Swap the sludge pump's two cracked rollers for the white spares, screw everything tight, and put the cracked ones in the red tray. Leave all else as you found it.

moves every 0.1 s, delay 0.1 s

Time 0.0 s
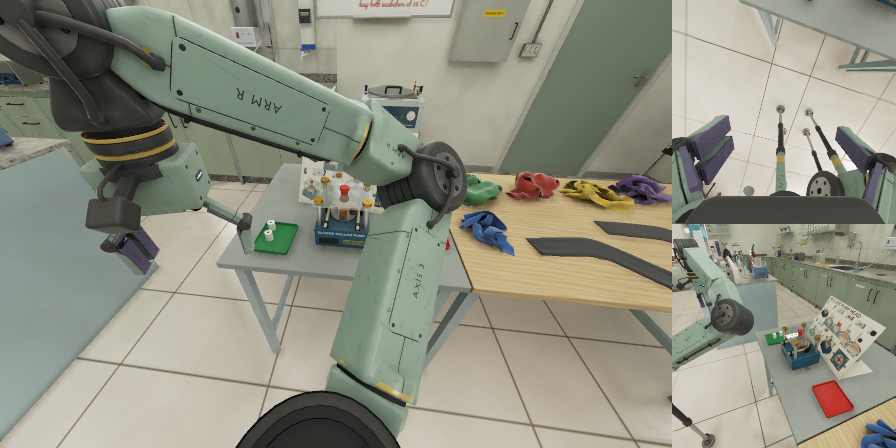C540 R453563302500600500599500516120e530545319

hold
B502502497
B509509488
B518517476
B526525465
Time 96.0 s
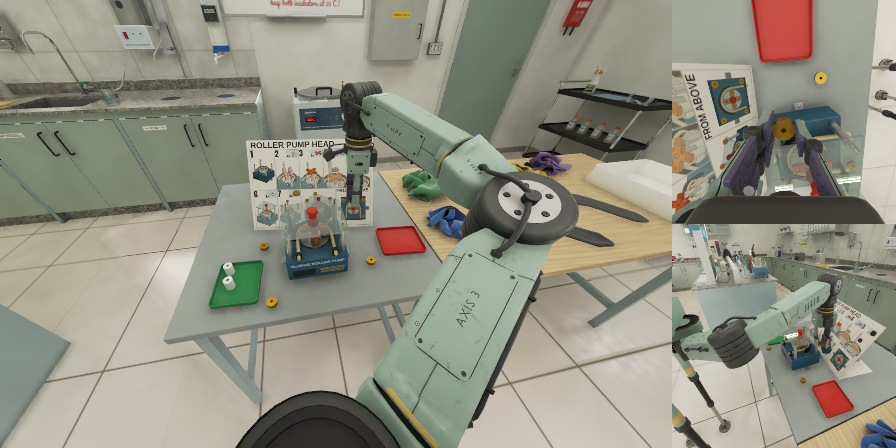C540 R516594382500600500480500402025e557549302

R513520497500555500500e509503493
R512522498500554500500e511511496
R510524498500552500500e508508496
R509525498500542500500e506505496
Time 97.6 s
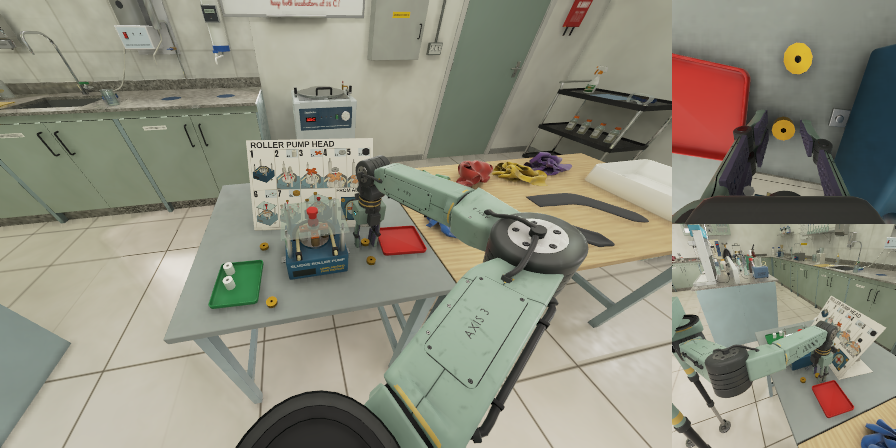C540 R525632380500600500404500472041e565562299

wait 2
R501491500
R500478500500502500503
R499463500500508500500
R497452499500516500500
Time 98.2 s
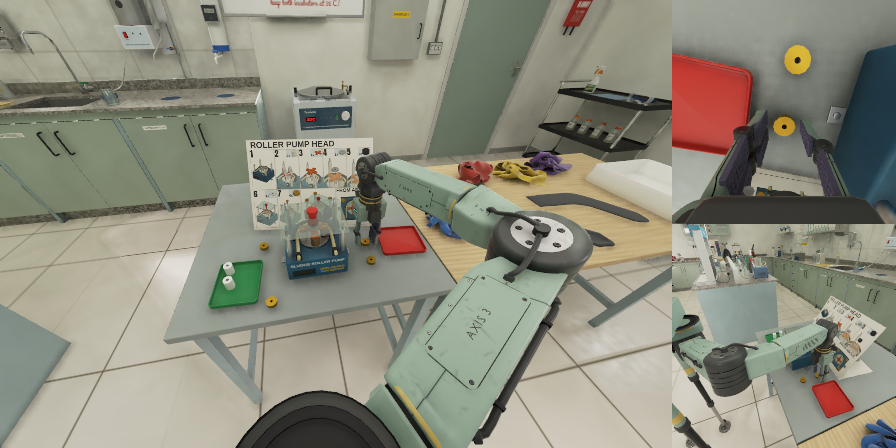C540 R525626380500600500403500474044e564558298

R494445499500528500500e494482498
R490443497500538500500e492483500
R484445495499544500500e490484502
R478447493499545500500e485478503
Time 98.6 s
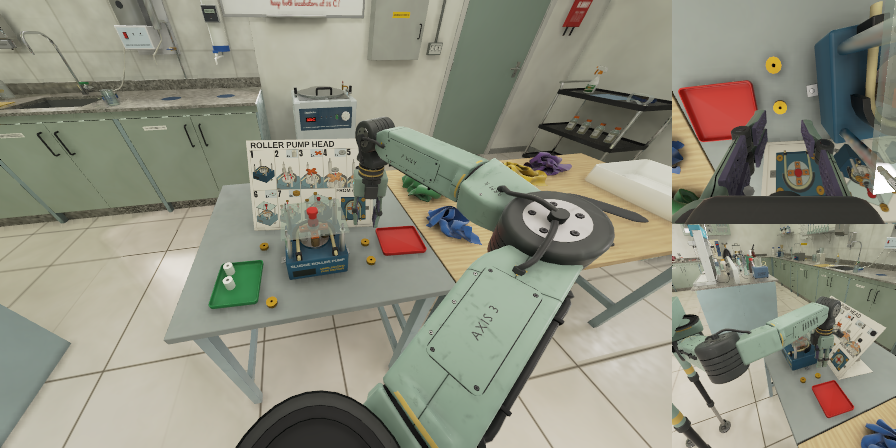C540 R522603379500600501402500519044e561550298

R469454491499538500500e484481505
R461462488500530500500e484486508
R453474485500517500500e483488509
R450486484499507500500e484496513
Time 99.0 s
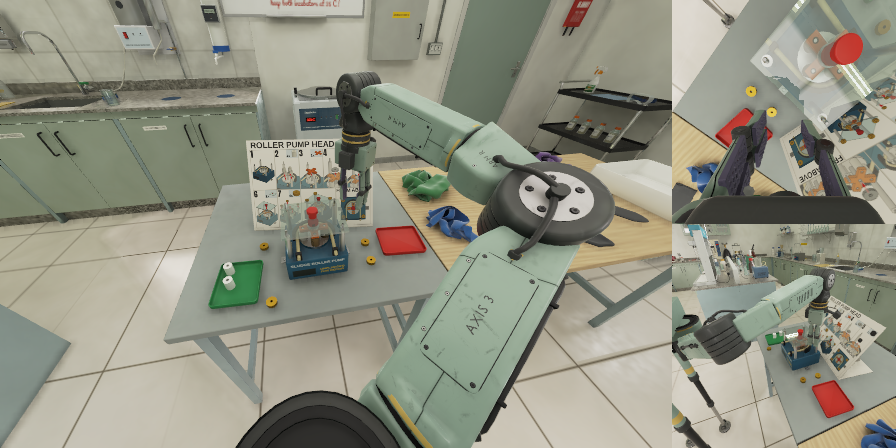C540 R507584374500600501424499565044e554542300

R452498485e487506517
R458508487e489507516
R472513491e493505509
R484515495e497505505
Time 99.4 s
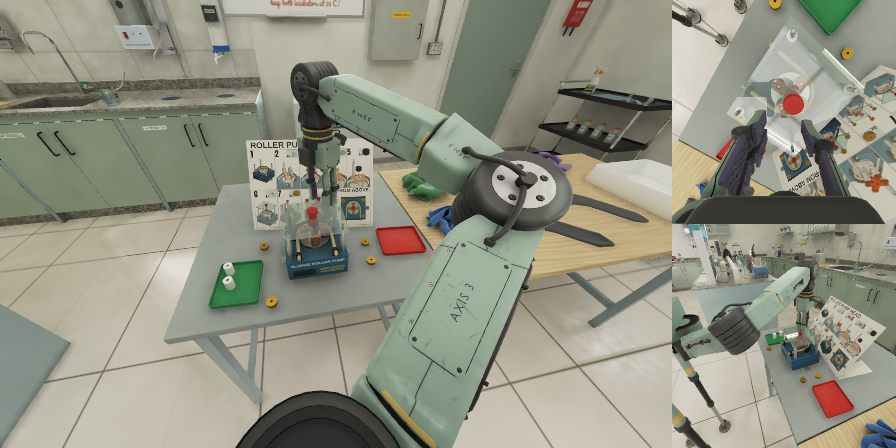C540 R488584368500600500426500567044e550544306

R494516498e502507503
R498516499500500500476
R500510500
R500504500
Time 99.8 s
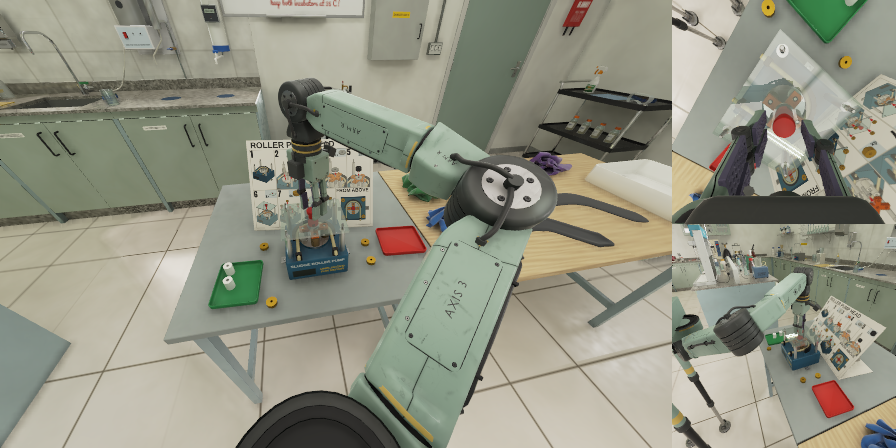C540 R485591368500600500426500567043e550547307

hold
hold
hold
hold
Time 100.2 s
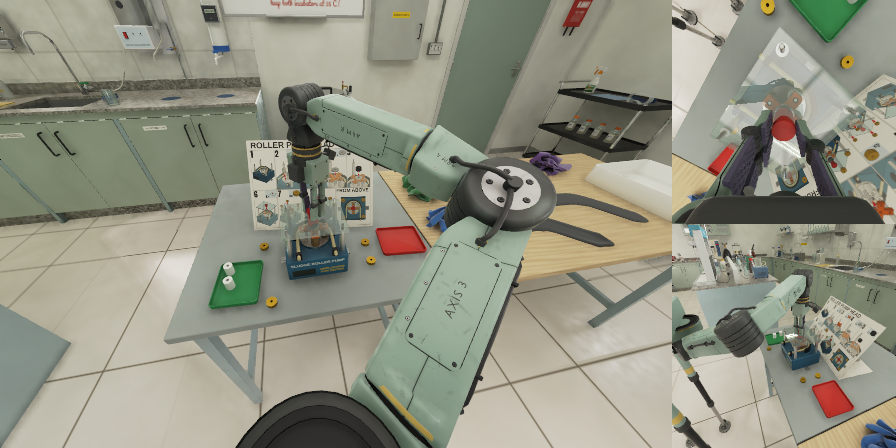C540 R485591368500600500426500567028e550547307

hold
hold
hold
R500490500
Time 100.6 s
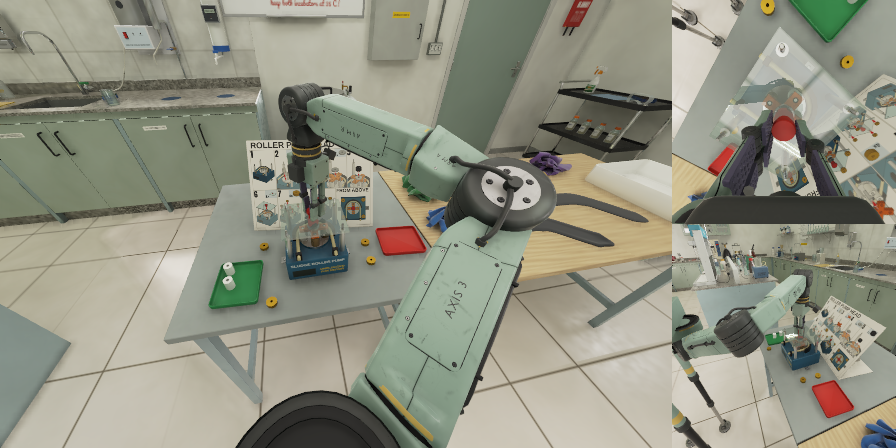C540 R485591368500600500426500567028e550547307

R499481500
R495478501
R487480503
R471485505
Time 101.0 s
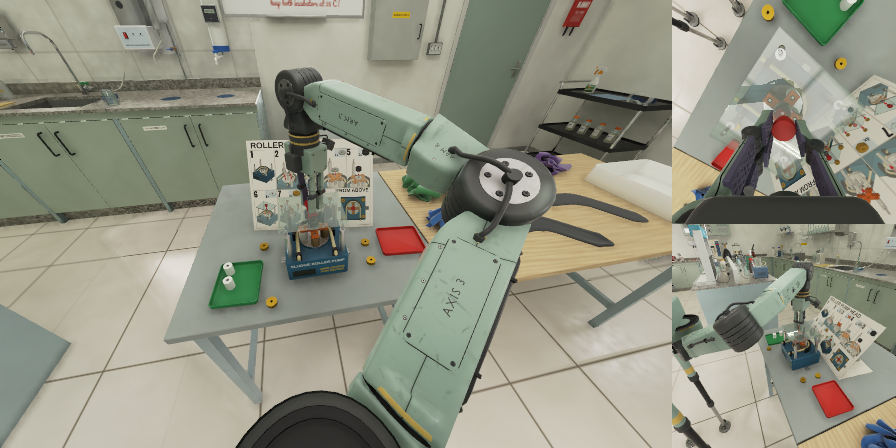C540 R483583368500600500426500567028e547543308

R456489508
R444494510
R439497511501498500500
R439502511501490500500
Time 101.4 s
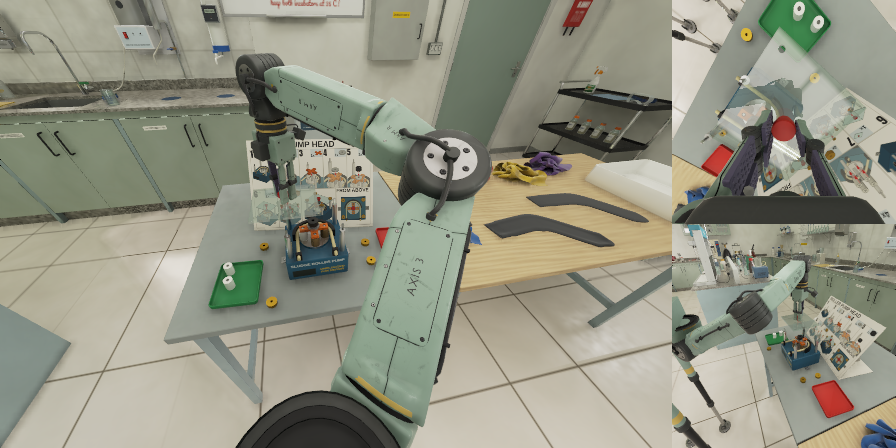C540 R461580372500600499425501566028e529541317

R438506511501479501500
R439513511501466501500
R441519511501455501500
R445526510501449501500
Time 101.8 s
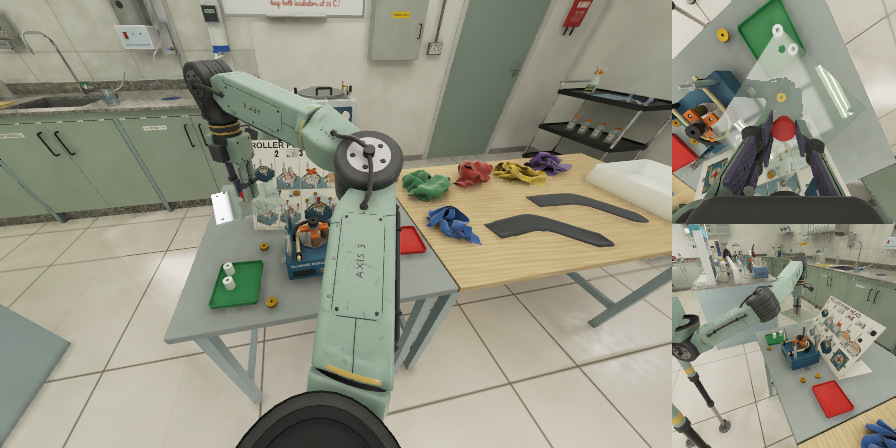C540 R436585377500600499403500526028e506546327

R447534509501445501500
R453543508501445501500
R461550507501448500500
R472554506501458500500
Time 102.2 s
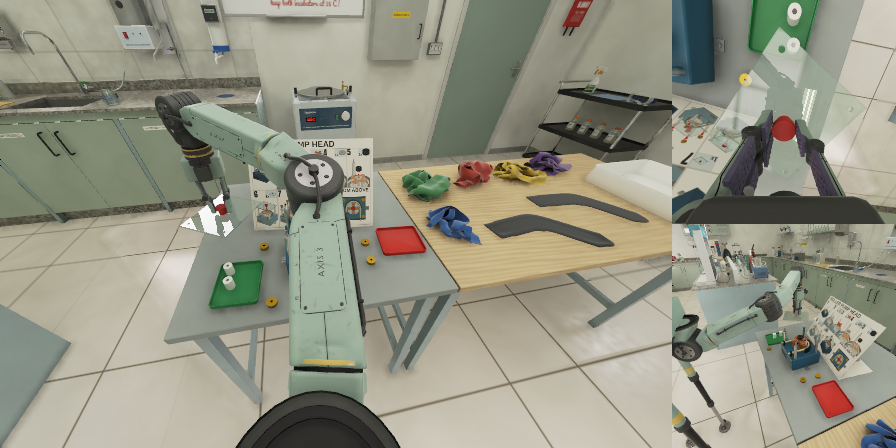C540 R416602381500600500413500451028e489558331

R480556504500467501500
R489552503500480501500
R495543501
R499529500
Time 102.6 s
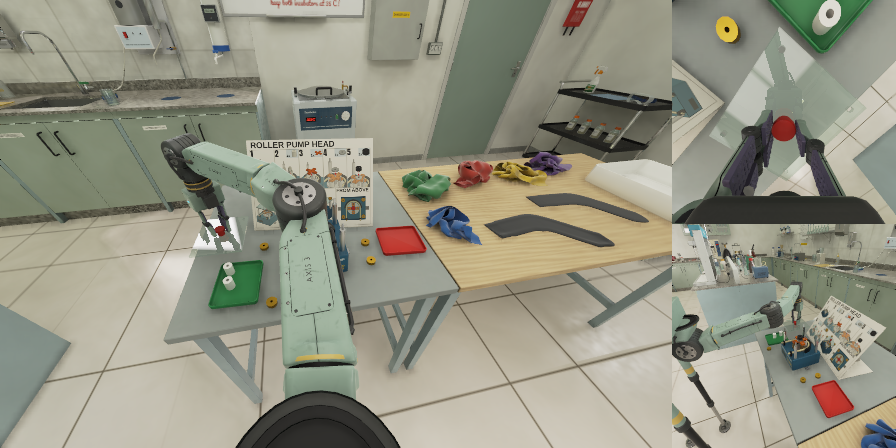C540 R409624382500600500433500426028e485569334

R500519500500500500516
R501509500
R500504500
hold
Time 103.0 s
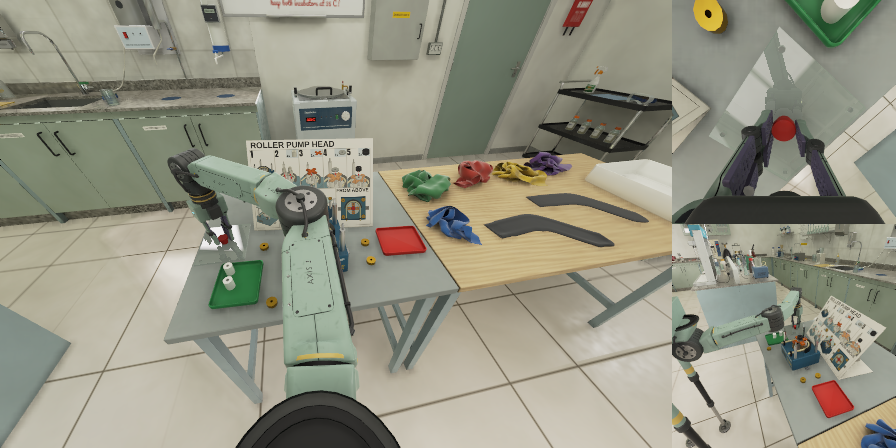C540 R409629382500600500433500426028e485572334

hold
hold
hold
hold
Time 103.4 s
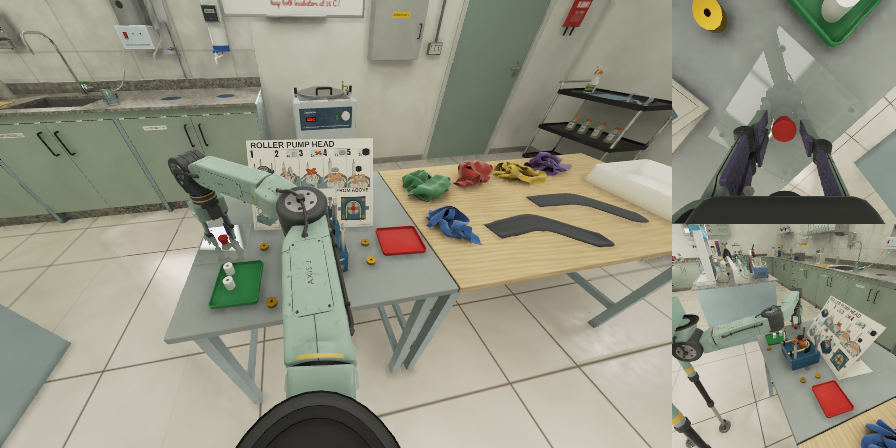C540 R409629382500600500433500426044e485572334

hold
R500489500
R501477500500503500500
R503462500500521500500
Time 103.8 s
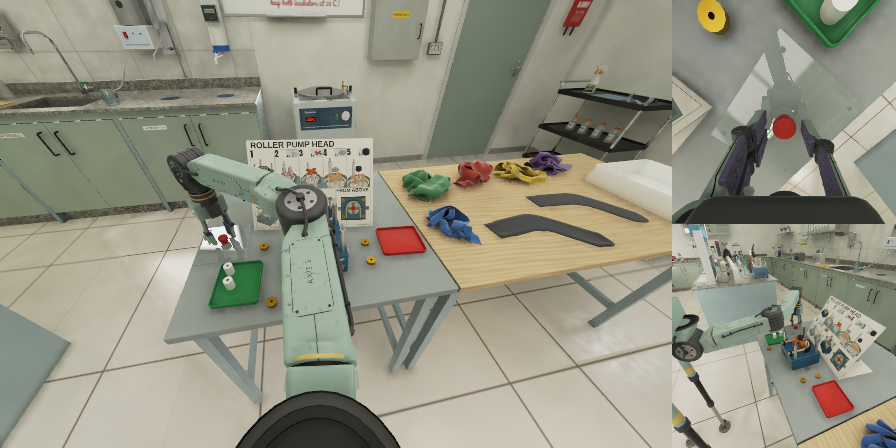C540 R410624382500600500431500427044e485570334

R506453499500540500500
R513447498500550500500
R522449496500552500500
R532454495500554500500
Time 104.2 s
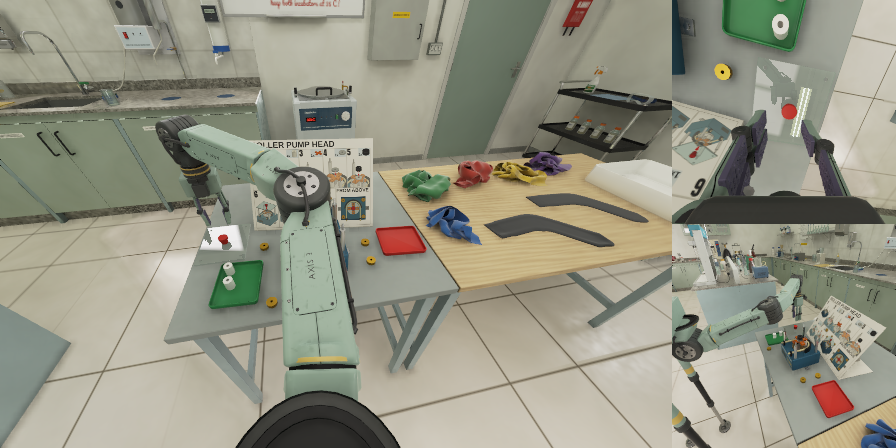C540 R415603381500600500401500486044e489558331

R539461493500553500500
R547469492499554500500
R552476491499554500500
R555484490499554499500e549483486
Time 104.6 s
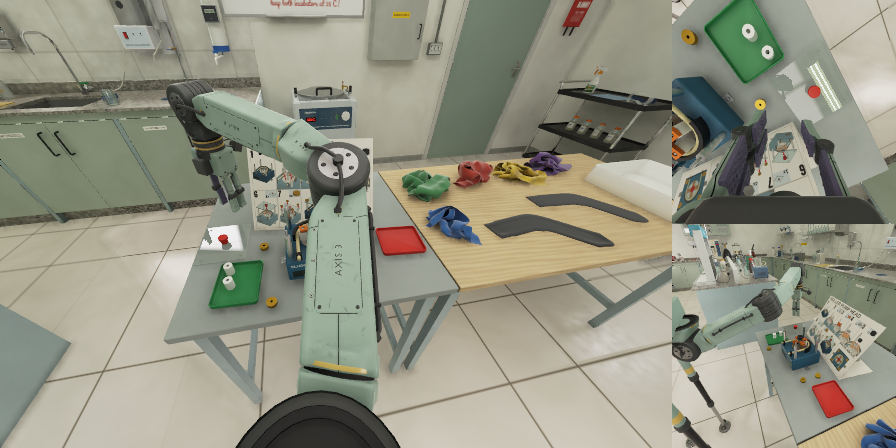C540 R434589378499600501421499561044e507547327

R555490490499553499500e549489485
R557496490499554500500e551497485
R557500490499551500500e549497481
R558505490499544500500e548496477
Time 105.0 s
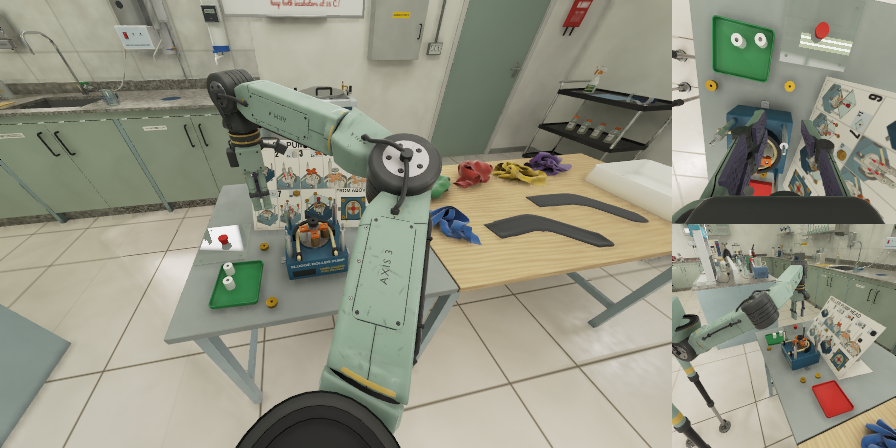C540 R455586374500600501478499598044e523544322

R556509490499534500500
R553513491499520500500
R546516492
R533518494
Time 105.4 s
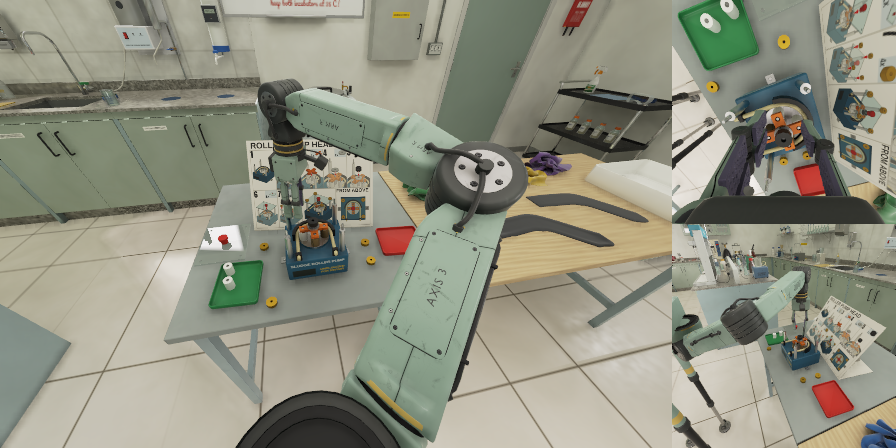C540 R480592369499600501520500598044e547544308

R520518497499500499500
R509517499
R503516500500500500476
R500510500500500500500
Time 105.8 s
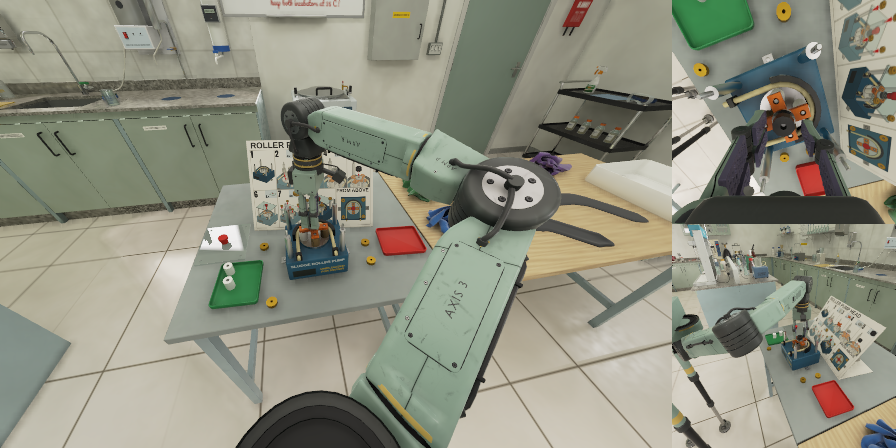C540 R486599368500600500520500598043e551547306

hold
hold
hold
hold
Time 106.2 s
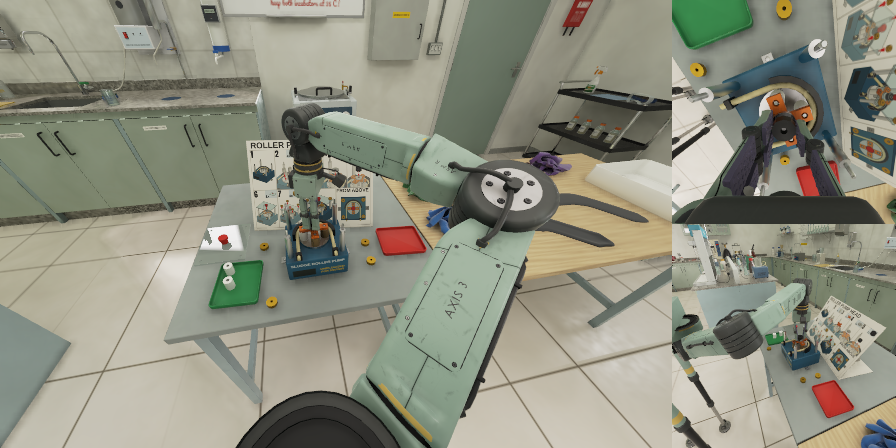C540 R485600368500600500520500598027e551547307

hold
R500500500500500500492
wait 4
R500500501500475500500
R500500501500450500500
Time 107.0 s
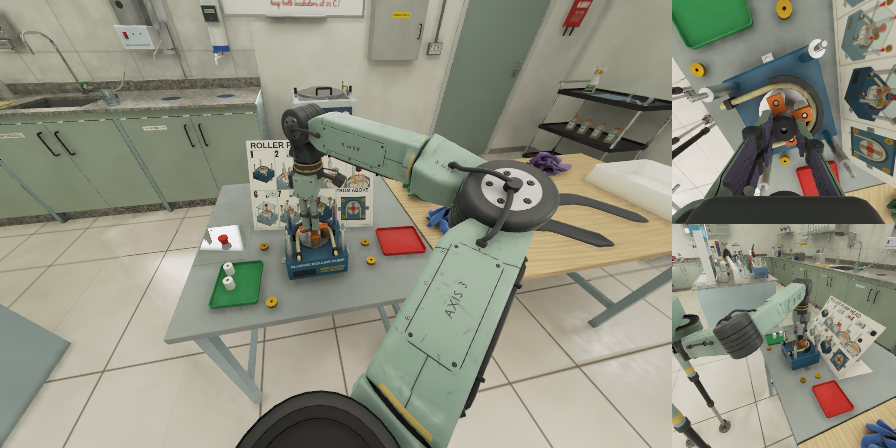C540 R485600368500600500516500599027e552548307

R500500501500439500500
R500500501500439501500e503521508
R500500501500439501500
R500500501500439501500
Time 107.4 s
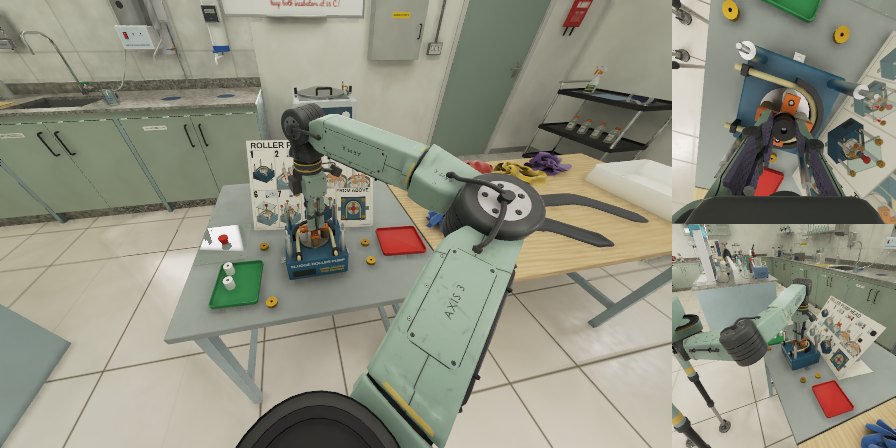C540 R485600368500600500434500575027e553556310

R500500501500440501500e500509503
R500500501500439501500e500501500
R500500501500439501500
R500500501500438501500e501499499
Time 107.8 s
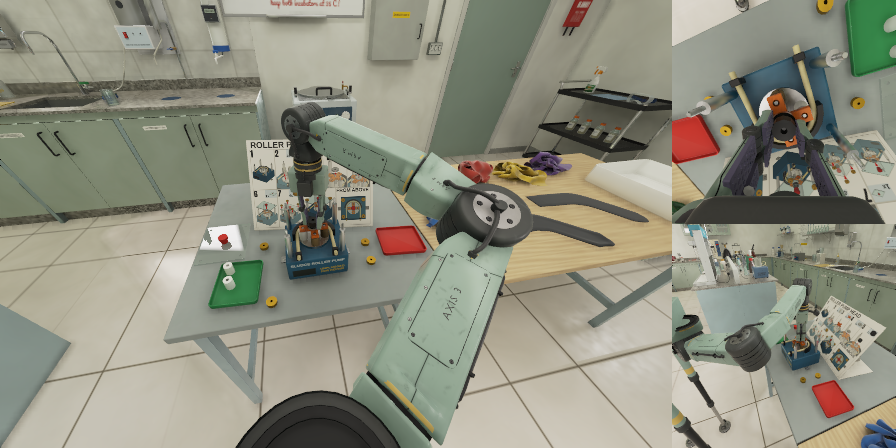C540 R485600368500600500400500496027e553558311

R500500501500439501500
R500500501500441501500e501502500
R500500501500440501500e500498499
R500500501499438501500
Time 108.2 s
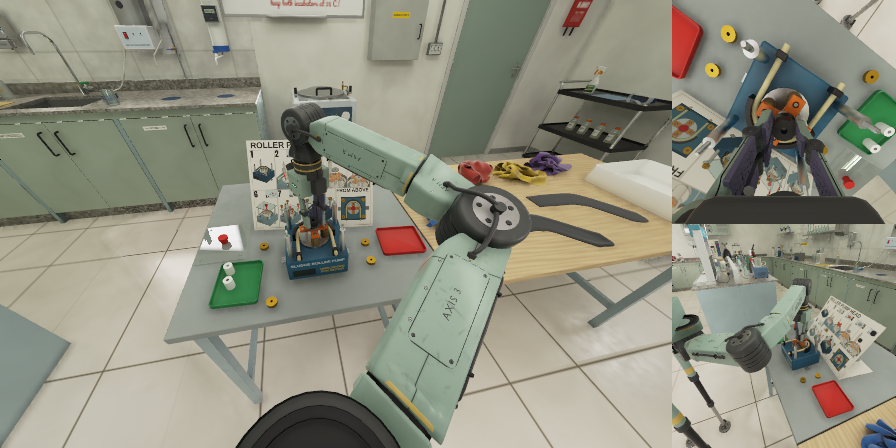C540 R485600368500600500441500420027e553558311

R500500501499439501500e500499500
R500500501499440501500e500497499
R500500501499440500500
R500500501500439500500e499499500
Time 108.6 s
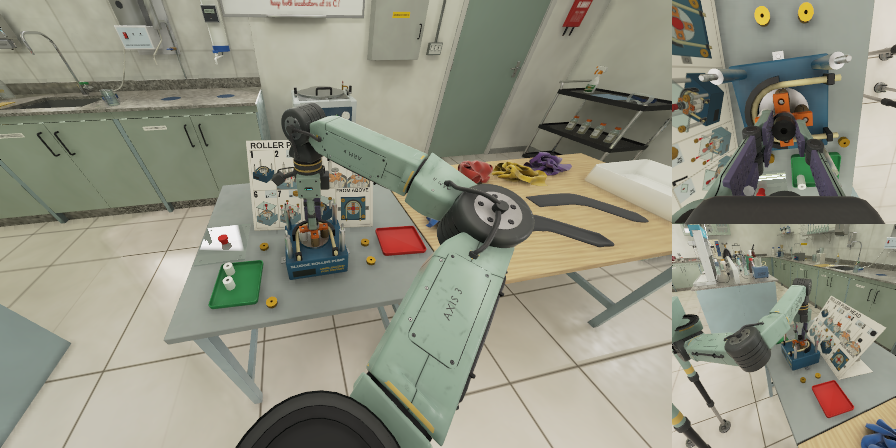C540 R485600368500600500527500404027e553559311

R500500501500440500500
R500500501500439500500e500502501
R500500501500438500500e499497500
R500500501500444500500
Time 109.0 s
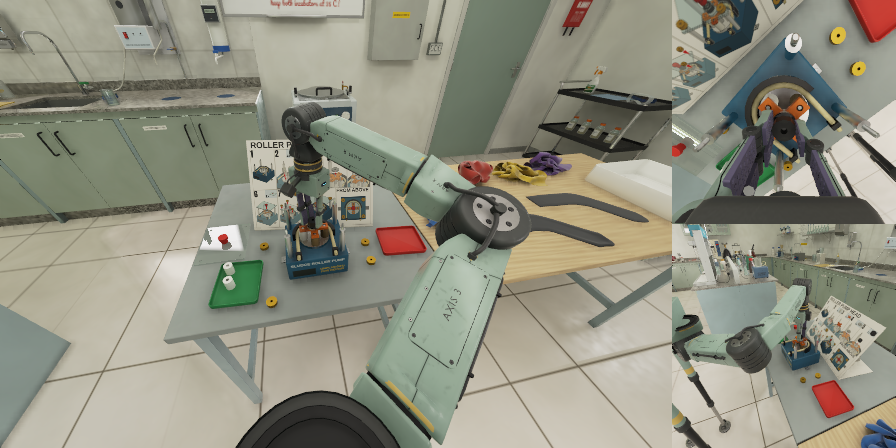C540 R485600368500600500592500461027e553559311

R500500501500463500500
R500500501500488500510
R500500501500521500509
R500500500500547500500
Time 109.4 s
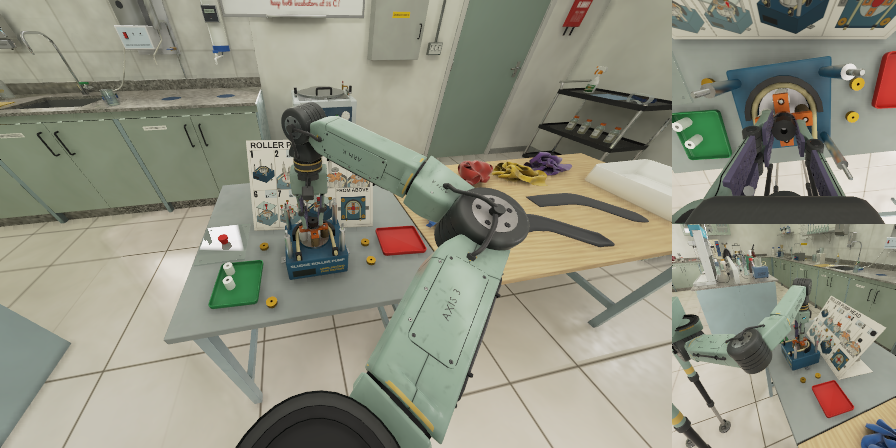C540 R485600368500600500600500499030e553559311

R500500500500558500500
R500500500500560500500e499482493
R500500500500560500500
R500500499500560500500
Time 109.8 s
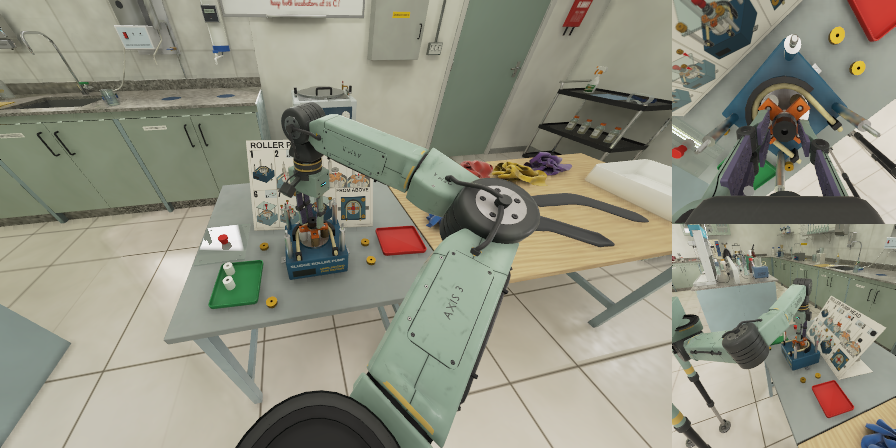C540 R485600368500600500573500432036e552554309

R500500500500560500500e500495497
R500500500500560500500
R500500500500560500500e501501500
R501499500500562500500e501500499
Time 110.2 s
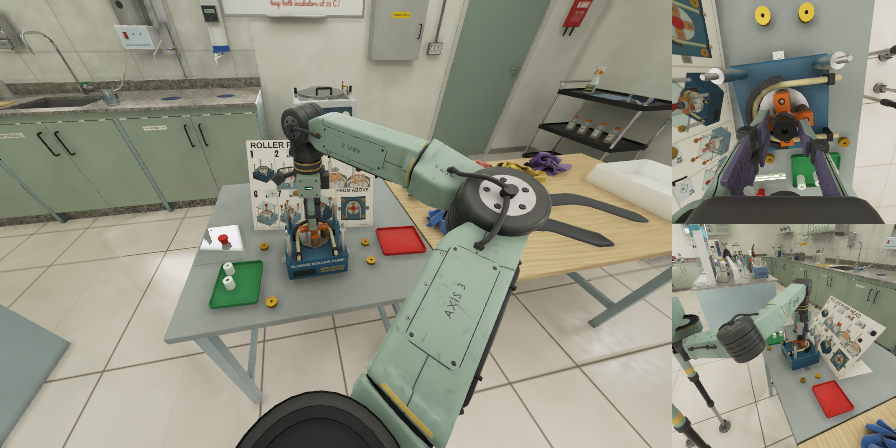C540 R485600368500600500482500402036e552549307

R500500500500560500500e501503501
R500501500500560500500e500500500
R500500500500560500500e500499499
R501500500500560500500e500499499
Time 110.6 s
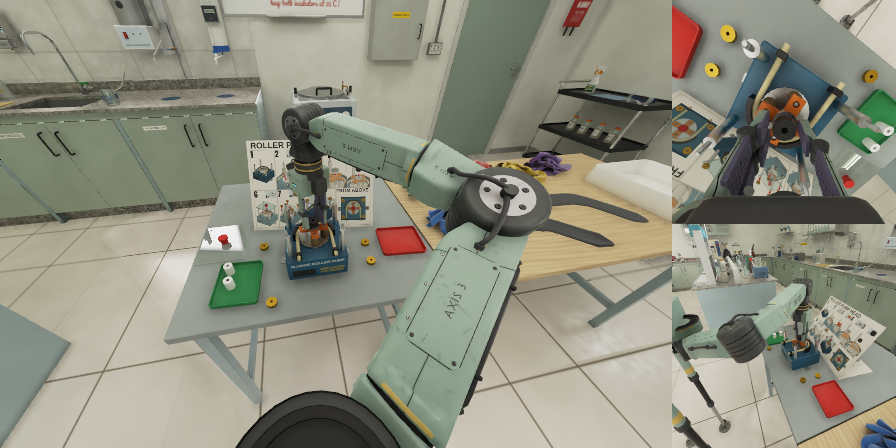C540 R485600368500600500417500443036e552550308

R500500500500561500500e500500500
R500500500500561500500e500501501
R500500500500561499500e500501501
R500500500500561499500e500501501
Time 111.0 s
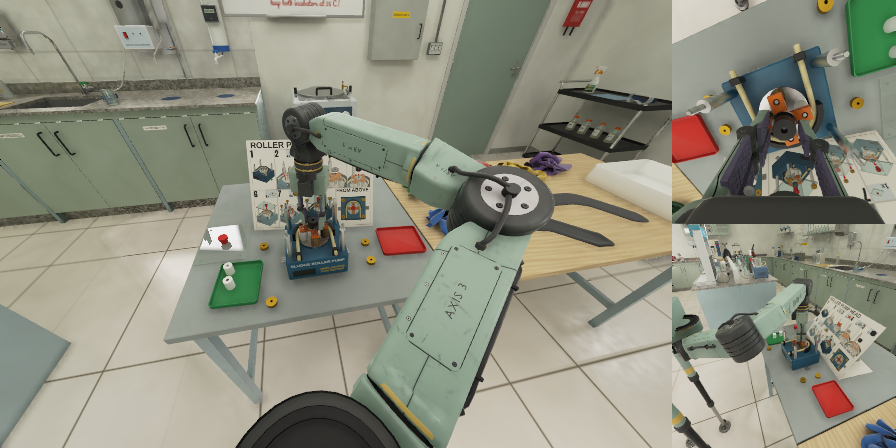C540 R486600368500600500404500528036e552550307

R499500500500561500500e499497499
R500500500500560500500e500500500
R501500500500561500500
R500500500500557500484e497489496
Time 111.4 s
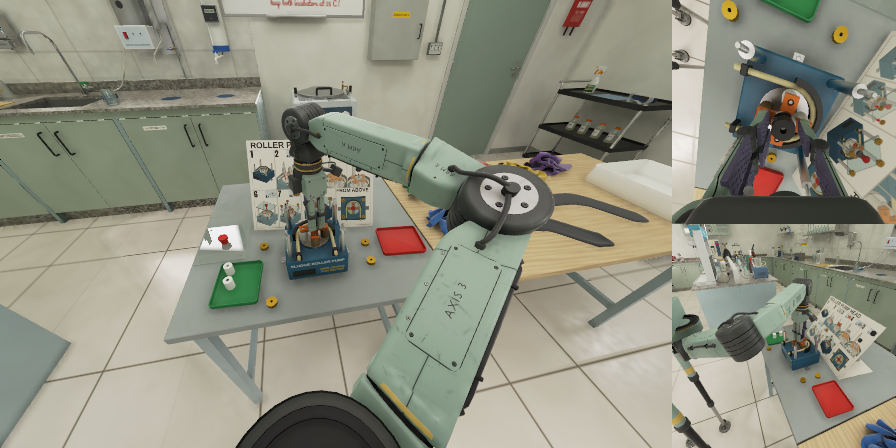C540 R486600368500600500474500596036e552549307

R500500500500538500500
R500500500500512500500
R500500500500479500500
R500499500500453500500
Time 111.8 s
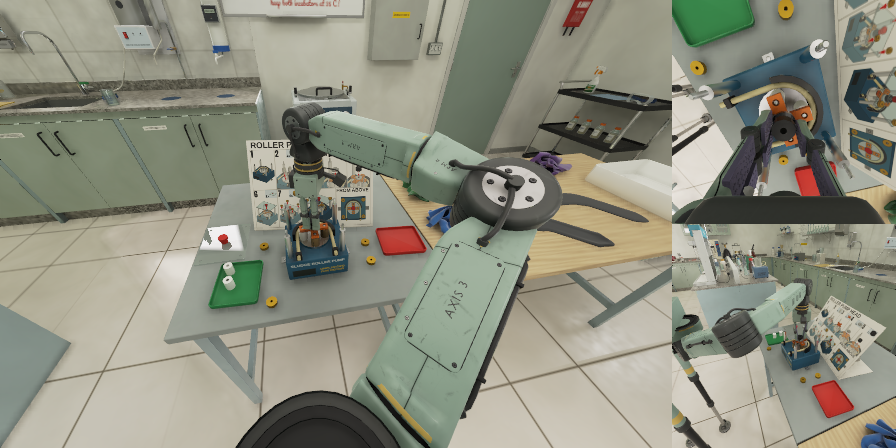C540 R486600368500600500514500599028e551547306

R500499500500441500500
R500499500500439500500
R500499500500440501490
R500499500500440501500
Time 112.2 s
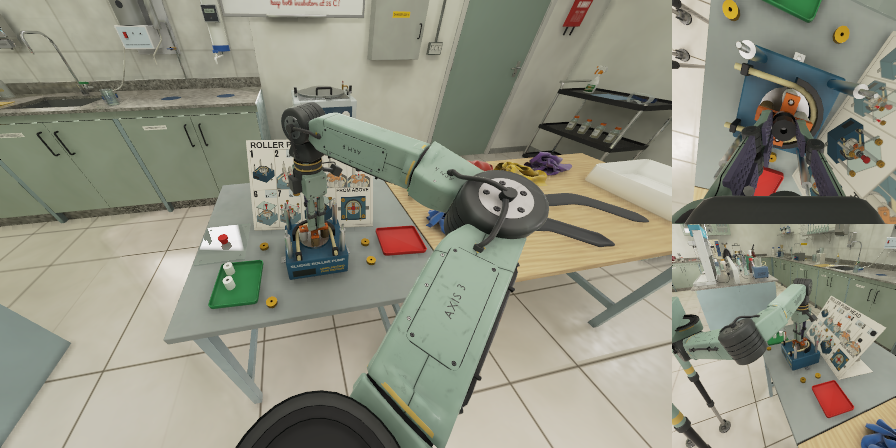C540 R486600368500600500434500575028e553554309

R500499500500439500500e501519507
R500499500500439500500e500509504
R500499500500441501500e500500500
R500499500500440501500
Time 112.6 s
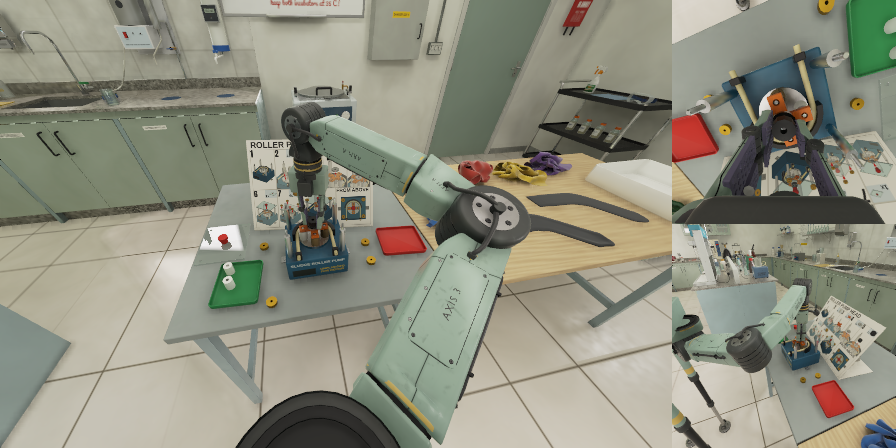C540 R485600368500600500400500496028e553558311

R501499500500438500500e500498499
R501499500500439501500
R501499500500440501500e501499499
R501499501500439500500e500495498
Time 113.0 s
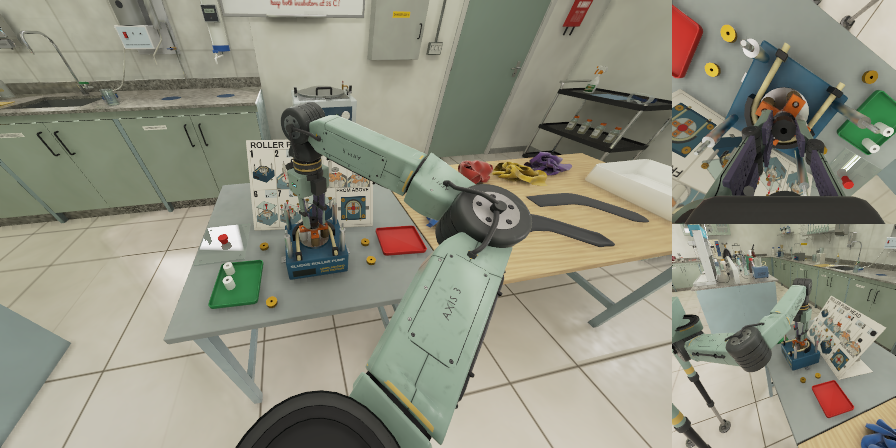C540 R485600368500600500442500419028e553559311

R501499501500440500500
R501499501500440500500e500500500
R501499501500440501500e500498499
R501499501500440501500e500500500
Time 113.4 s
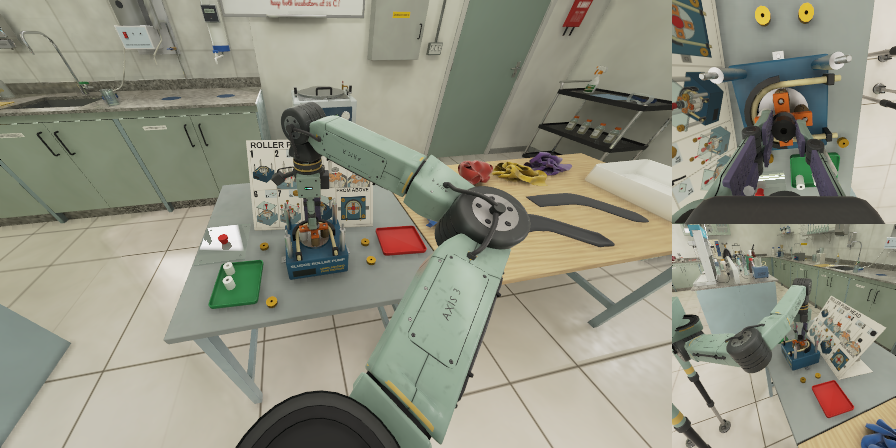C540 R485600368500600500527500404027e553559311

R500499501500439500500e499497500
R500499501500439500500
R500499501500439500500e499498500
R500499501500444500510e499496499
